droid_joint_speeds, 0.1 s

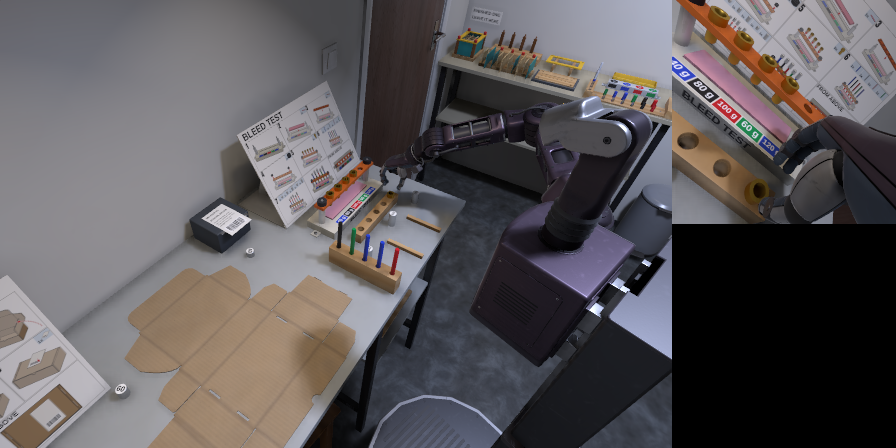R joints 104 51 -123 95 -108 36 -140, 573 -217 81, 0 0 -100, 96 27 0, 31, tips 12 17 105, 20 61 105, 5 61 105, -8 33 55, -18 32 50. Torso joints 711. Base. Camera -57 574 843, 54 -49 -69, -65 -76 3

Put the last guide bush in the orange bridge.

[-0.01, 0.02, 0.00, 0.04, -0.05, 0.00, 0.04, 0.61, 0.000, 0.000, 0.000, 0.000, 0.000, 0.000, 0.000, 0.000, 0.000, 0.000, 0.000, 0.000, 0.000, 0.000, 0.000, 0.000, 0.000, 0.000, 0.00]
